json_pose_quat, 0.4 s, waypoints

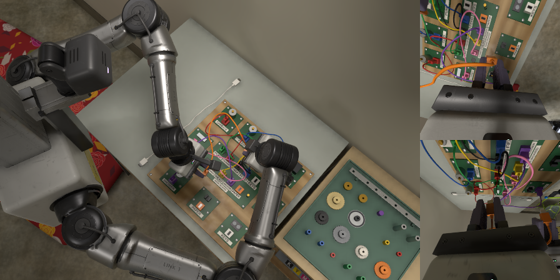R 520 -214 179, -9 43 -90, -87 -48 -14, 17. L 362 -193 180, 32 -32 -89, -87 -47 -14, 17. Base. Camera 251 -453 1185, 16 31 -94, 89 -45 1
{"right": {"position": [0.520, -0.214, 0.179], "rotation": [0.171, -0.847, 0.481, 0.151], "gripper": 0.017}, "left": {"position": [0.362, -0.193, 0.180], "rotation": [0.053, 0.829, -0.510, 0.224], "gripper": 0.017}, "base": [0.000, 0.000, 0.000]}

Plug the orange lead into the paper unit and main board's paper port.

{"right": {"position": [0.520, -0.213, 0.179], "rotation": [0.171, -0.847, 0.480, 0.152], "gripper": 0.000}, "left": {"position": [0.362, -0.192, 0.180], "gripper": 0.000}, "base": [-0.014, -0.005, -0.145]}
